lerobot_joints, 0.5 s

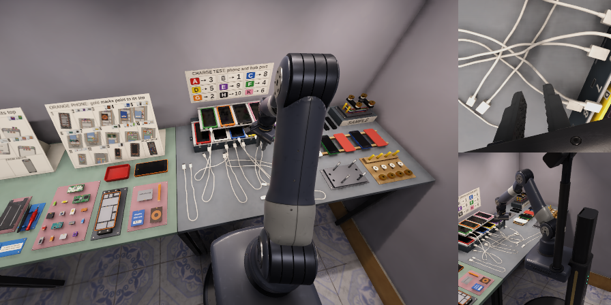R joints 14 45 85 0 50 44, 520 -110 86, -1 0 -100, 84 54 -1, 23. Torso joints 567. Base. Head -11 52. Camera 15 139 735, 60 -12 -79, -19 -98 0
{"j1.pos": 13.5, "j2.pos": 45.1, "j3.pos": 85.1, "j4.pos": 0.0, "j5.pos": 50.1, "j6.pos": 43.9, "grip.pos": 21, "t1.pos": 566.7, "forward.pos": 0.0, "left.pos": 0.0, "turn_left.pos": 0.0, "pan.pos": -10.9, "tilt.pos": 52.1}

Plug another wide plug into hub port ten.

{"j1.pos": 21.3, "j2.pos": 44.3, "j3.pos": 91.3, "j4.pos": -0.2, "j5.pos": 44.6, "j6.pos": 78.1, "grip.pos": 21, "t1.pos": 566.7, "forward.pos": 0.0, "left.pos": 0.0, "turn_left.pos": 0.0, "pan.pos": -10.9, "tilt.pos": 52.0}
